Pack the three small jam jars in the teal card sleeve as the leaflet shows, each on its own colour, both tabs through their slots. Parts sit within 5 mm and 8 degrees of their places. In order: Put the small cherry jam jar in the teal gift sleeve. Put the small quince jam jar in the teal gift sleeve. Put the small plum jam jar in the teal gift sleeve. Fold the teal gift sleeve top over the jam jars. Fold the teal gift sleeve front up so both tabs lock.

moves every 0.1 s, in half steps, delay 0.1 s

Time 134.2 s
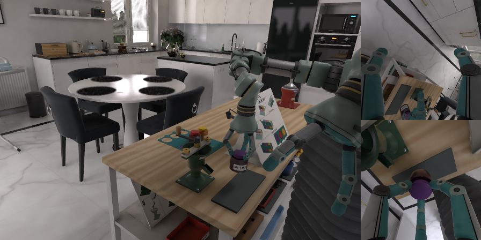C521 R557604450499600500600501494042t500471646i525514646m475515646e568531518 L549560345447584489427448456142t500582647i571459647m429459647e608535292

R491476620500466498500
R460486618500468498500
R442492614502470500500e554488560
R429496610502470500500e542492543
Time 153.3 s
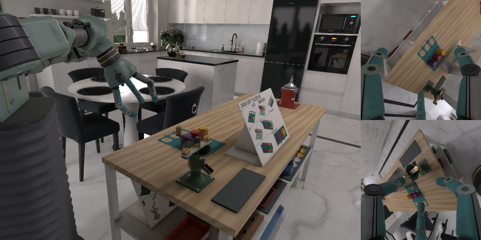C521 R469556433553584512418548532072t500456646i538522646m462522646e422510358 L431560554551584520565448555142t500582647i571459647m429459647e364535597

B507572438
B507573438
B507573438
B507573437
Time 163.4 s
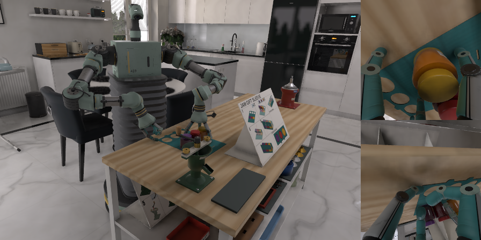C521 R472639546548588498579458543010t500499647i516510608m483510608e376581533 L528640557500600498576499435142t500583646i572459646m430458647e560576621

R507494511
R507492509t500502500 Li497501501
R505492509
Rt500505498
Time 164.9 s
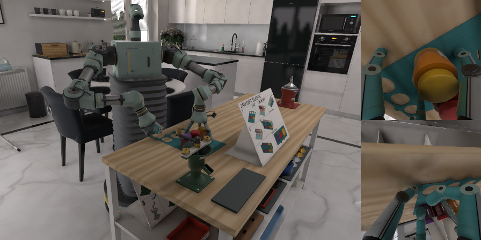C521 R472638547547588498580458543012t500497649i516510608m483510608e376580533 L528640557500600498576499435142t500582646i571459647m429459647e560576621

Rt500512492
Lm498503500
R507494507t500511493 Li497502502
R509490507
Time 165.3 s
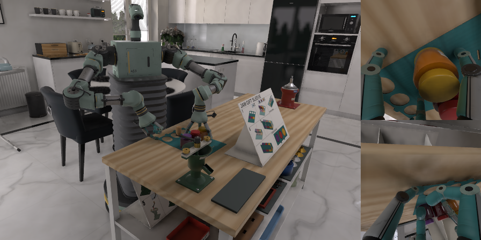C521 R472638547547588498580458543010t500500647i516510608m483510608e376580533 L528640557500600498576499435142t500582646i571459646m430459647e560576621

R509486505 Lt500499501i497503502m497503499
R509482505
R509482505
Rt500510494 Lt500498501m496502499
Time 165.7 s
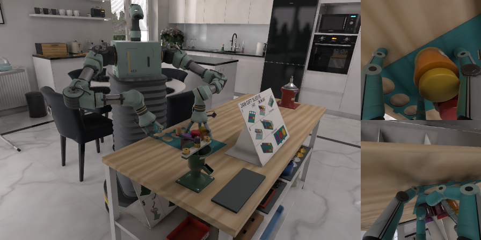C521 R472636547547588498580458543010t500500646i516510608m483510608e377579532 L528640557500600498576499435142t500582647i571459647m430460647e560576621

Li497502501
hold
hold
R509492505t500510495
R509488505
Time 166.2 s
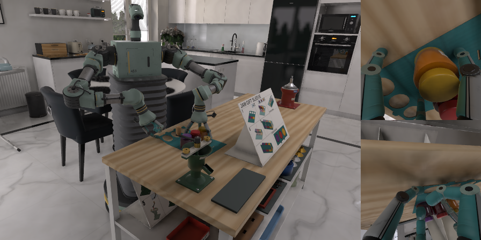C521 R473636547547588498580458543010t500500646i516510608m483510608e377579532 L528640557500600498576499435142t500582647i571459647m429459646e560576621

hold
hold
Rt500510494 Li497503501m497502500
Lt500498500
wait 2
R509492505t500510493
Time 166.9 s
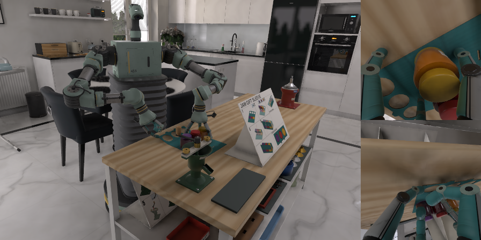C521 R473635547547588498580458543010t500500647i516510608m483510608e377579532 L528640557500600498576499435142t500582646i571459646m429459647e560576621

R509488505
Lm497501499
hold
Li497503502
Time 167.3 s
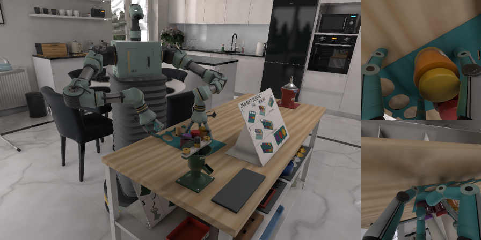C521 R473634547547588498580458543010t500500646i516510608m483510608e377578532 L528640557500600498576499435142t500582646i571459646m429459647e560576621

hold
Rt500509494
R507492505 Lt500499501
R510488503
R512482500
R514476498
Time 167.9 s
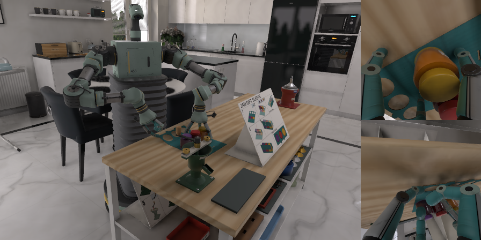C521 R473634546547588498580458543010t500500646i516510608m483510608e377578532 L528640557500600498576499435142t500582647i571459646m429459646e560576621

R509476493t500496503 Li497502502
R511476491t500492505
R512474486t500492505
R511474478e509478489
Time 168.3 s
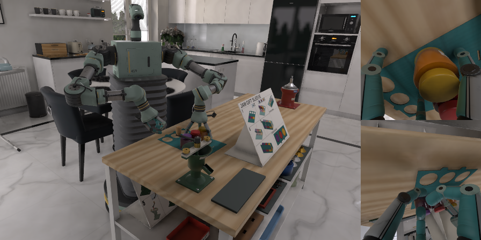C521 R476630546548588499579457543012t500504644i516510608m483510608e379576531 L528640557500600498576499435142t500582647i571459647m428459646e560576621

R503480473e501480492
R485500476e484492498
R470524484e467508506 Lm498501500
R464552502
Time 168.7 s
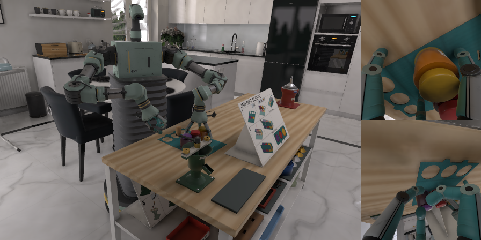C521 R476628541548588499579457544010t500500646i516510608m483510608e377574530 L528640557500600499576499435142t500582647i571459647m428459646e560576621

R470566522
R491556537
R511530541
R530488527 Li498503501
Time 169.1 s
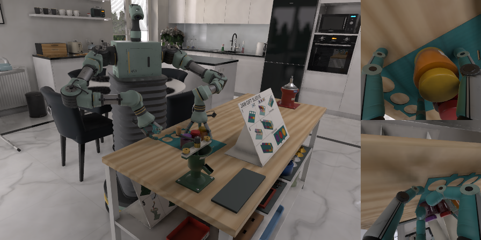C521 R471637544548588499579457543010t500500646i516510608m483510608e374579532 L528640557500600498576499435142t500582647i571459647m429459647e560576621

R535456506 Lm498501500
R542438481 Lt500499500
R544440468e544456478
R544452462 Lm499502500
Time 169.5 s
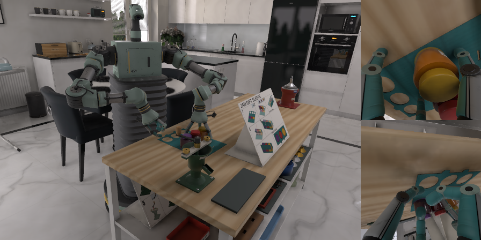C521 R479631545548588499579457543010t500500646i516510608m483510608e383576530 L528640557500600498576499435142t500582647i571459647m428459647e560576621

R536466467
R524482479
R507492493 Lm499502499
R487504510
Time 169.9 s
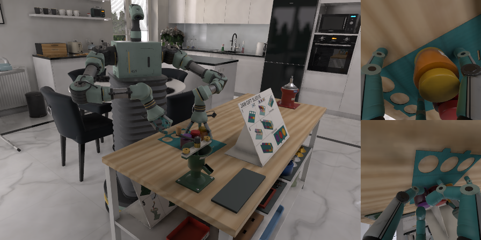C521 R485626540548588499579457543010t500500646i516510608m483510608e387573529 L528640557500600498576499435142t500582646i571459647m429459647e560576621

R471512524 Li497503501
R464520531
R465522529
R478516519 Lm500502501
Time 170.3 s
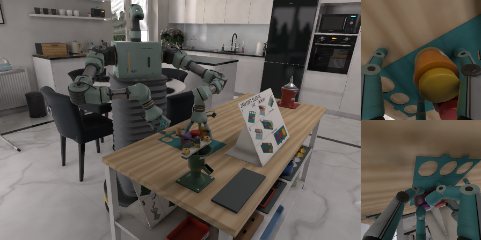C521 R481628543548588499579457543010t500500646i516510608m483510608e384574529 L528640557500600499576499435142t500582646i571459646m428459646e560576621

R489508509
hold
hold
hold
